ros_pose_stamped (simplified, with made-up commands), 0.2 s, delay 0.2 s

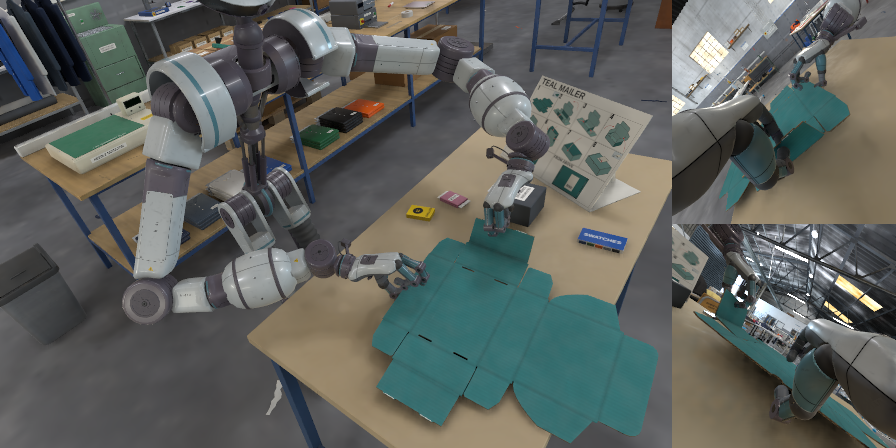R 574 -47 851, 63 25 -74, 69 25 67, 30, tips 24 23 135, 24 93 136, 9 55 93. L 675 191 905, 14 -22 -96, -3 97 -23, 0, tips 27 -47 133, 28 -66 134, 9 -56 79. Base. Camera 1049 -662 1673, -61 52 -60, 73 67 -17
right_pose: {position: {x: 0.5740, y: -0.0474, z: 0.8513}, orientation: {x: 0.531, y: 0.767, z: 0.302, w: 0.199}}
right_gripper: {position: 0.0304}
right_thumb: {thumb_x: 0.0242, thumb_y: 0.0229, thumb_z: 0.1348}
right_index: {index_x: 0.0242, index_y: 0.0929, index_z: 0.1361}
right_middle: {middle_x: 0.0086, middle_y: 0.0545, middle_z: 0.0925}
left_pose: {position: {x: 0.6753, y: 0.1911, z: 0.9048}, orientation: {x: -0.024, y: 0.991, z: -0.114, w: 0.069}}
left_gripper: {position: 0.0000}
left_thumb: {thumb_x: 0.0273, thumb_y: -0.0470, thumb_z: 0.1329}
left_index: {index_x: 0.0280, index_y: -0.0656, index_z: 0.1340}
left_middle: {middle_x: 0.0086, middle_y: -0.0557, middle_z: 0.0786}
base: {forward: 0.0000, left: 0.0000, turn_left: 0.000}

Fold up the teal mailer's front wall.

right_pose: {position: {x: 0.5721, y: -0.0646, z: 0.8430}, orientation: {x: 0.539, y: 0.778, z: 0.269, w: 0.176}}
right_gripper: {position: 0.0306}
right_thumb: {thumb_x: 0.0244, thumb_y: 0.0229, thumb_z: 0.1341}
right_index: {index_x: 0.0244, index_y: 0.0933, index_z: 0.1359}
right_middle: {middle_x: 0.0087, middle_y: 0.0545, middle_z: 0.0926}
left_pose: {position: {x: 0.6757, y: 0.2010, z: 0.8716}, orientation: {x: -0.025, y: 0.991, z: -0.112, w: 0.070}}
left_thumb: {thumb_x: 0.0275, thumb_y: -0.0460, thumb_z: 0.1329}
left_index: {index_x: 0.0286, index_y: -0.0668, index_z: 0.1343}
left_middle: {middle_x: 0.0086, middle_y: -0.0562, middle_z: 0.0790}
